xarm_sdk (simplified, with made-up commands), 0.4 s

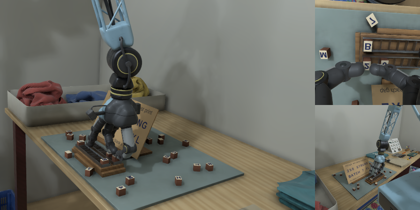R 564 -58 56, -1 6 -100, -24 97 6, 8, tips 0 -18 158, 30 105 171, 0 13 160, -30 105 171. Base. Camera 288 -922 443, 40 88 -25, 92 -39 8
arm.set_servo_cartesian([564.0, -58.3, 56.1, 176.7, 0.4, -166.2])
arm.set_gripper_position(44)
arm.move_thumb(0.0, -17.8, 157.6)
arm.move_index(30.3, 104.8, 171.1)
arm.move_middle(0.0, 13.5, 159.8)
arm.move_ring(-30.3, 105.0, 171.1)
base.move(0.0, 0.0, 0.0)

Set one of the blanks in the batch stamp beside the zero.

arm.set_servo_cartesian([523.8, -17.4, 77.3, 176.1, 0.3, -164.8])
arm.set_gripper_position(100)
arm.move_thumb(0.0, -22.6, 157.6)
arm.move_index(30.3, 116.8, 163.6)
arm.move_middle(0.0, 19.9, 160.2)
arm.move_ring(-30.3, 116.5, 163.1)
base.move(0.1, 0.0, 0.0)
